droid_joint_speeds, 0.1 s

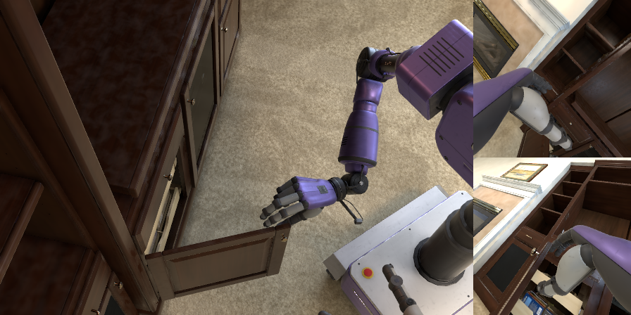R joints -18 41 -36 114 -98 -63 119, 551 -411 159, 86 -17 -48, 48 -8 88, 110, tips 27 13 218, 41 150 219, 11 150 219, -17 70 116, -37 69 105. L joints 35 22 -20 136 47 -63 88, 654 10 657, 2 -98 -18, -100 -3 5, 168, tips 26 18 216, 37 -182 218, 7 -183 219, -22 -184 213, -49 -181 180. Torso joints 301. Camera 1098 128 1872, -29 -42 -86, -84 54 1

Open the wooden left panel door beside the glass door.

[0.24, -0.11, -0.18, 0.13, 0.29, 0.33, -0.38, 0.34, 0.000, 0.000, 0.000, 0.000, 0.000, 0.000, 0.000, 0.000, 0.000, 0.000, 0.000, 0.000, 0.000, 0.000, 0.000, 0.04, -0.01, 0.00, 0.00, 0.00, -0.03, 0.02, 0.00, 0.000, 0.000, 0.000, 0.000, 0.000, 0.000, 0.000, 0.000, 0.000, 0.000, 0.000, 0.000, 0.000, 0.000, 0.000, -0.012]
